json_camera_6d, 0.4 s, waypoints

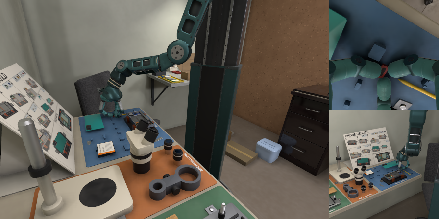R -250 36 839, -1 92 38, 89 -16 42, 12, tips 0 -13 136, 13 7 137, -13 8 137. Base. Camera 1160, 2 -92 -38
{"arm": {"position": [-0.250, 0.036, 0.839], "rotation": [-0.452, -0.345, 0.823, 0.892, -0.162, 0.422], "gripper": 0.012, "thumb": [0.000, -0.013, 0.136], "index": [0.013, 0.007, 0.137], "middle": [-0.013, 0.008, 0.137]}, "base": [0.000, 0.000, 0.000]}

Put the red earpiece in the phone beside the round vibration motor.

{"arm": {"position": [-0.245, 0.028, 0.833], "rotation": [-0.463, -0.350, 0.814, 0.886, -0.162, 0.434], "gripper": 0.000, "thumb": [0.000, -0.011, 0.135], "index": [0.009, 0.005, 0.134], "middle": [-0.009, 0.006, 0.134]}, "base": [0.000, 0.000, -0.001]}
